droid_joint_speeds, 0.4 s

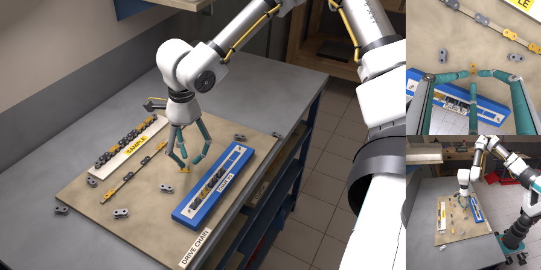R joints -40 139 41 126 109 -60 161, 503 -198 54, 0 0 -100, -8 -100 0, 24, tips 0 -18 199, 16 9 199, -16 9 200. Torso joints 276. Base. Camera 104 314 694, 43 -63 -65, -84 -54 -3

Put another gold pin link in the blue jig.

[-0.03, 0.01, -0.03, 0.02, -0.06, 0.04, 0.04, 0.92, 0.000, 0.013, 0.000, -0.010, -0.009, 0.000, 0.013, -0.008, 0.000, 0.000, 0.000, 0.000, 0.000]
